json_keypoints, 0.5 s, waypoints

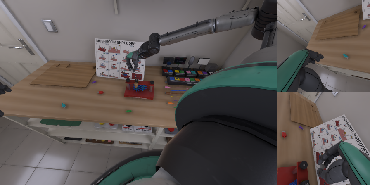R 498 -322 197, 15 -2 -99, 97 21 14, 7, tips 16 34 124, 24 55 125, 6 56 125, -10 43 56, -22 42 51. L 486 190 279, 0 0 -100, -100 0 0, 96, tips 15 12 123, 21 -106 124, 4 -106 125, -13 -107 122, -28 -104 102. Base. Head -37 46. Camera 79 -48 525, 53 -42 -74, -60 -80 2
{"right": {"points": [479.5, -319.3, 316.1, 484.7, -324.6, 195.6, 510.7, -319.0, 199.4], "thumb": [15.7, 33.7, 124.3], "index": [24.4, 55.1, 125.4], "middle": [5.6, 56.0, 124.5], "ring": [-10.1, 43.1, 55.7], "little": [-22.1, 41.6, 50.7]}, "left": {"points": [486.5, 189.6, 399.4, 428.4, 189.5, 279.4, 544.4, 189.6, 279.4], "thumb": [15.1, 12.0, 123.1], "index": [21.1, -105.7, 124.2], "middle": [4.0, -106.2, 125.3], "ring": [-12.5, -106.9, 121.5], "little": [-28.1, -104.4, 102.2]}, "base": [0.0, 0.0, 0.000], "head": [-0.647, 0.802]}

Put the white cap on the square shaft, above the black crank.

{"right": {"points": [471.0, -340.5, 300.3, 462.6, -339.6, 180.2, 482.5, -337.9, 180.5], "thumb": [16.8, 46.7, 120.3], "index": [22.0, 45.7, 121.6], "middle": [5.6, 51.9, 122.5], "ring": [-10.4, 42.5, 56.0], "little": [-21.8, 41.6, 50.6]}, "left": {"points": [486.5, 189.0, 399.7, 428.5, 188.9, 279.7, 544.5, 188.9, 279.7]}, "head": [-0.649, 0.800]}
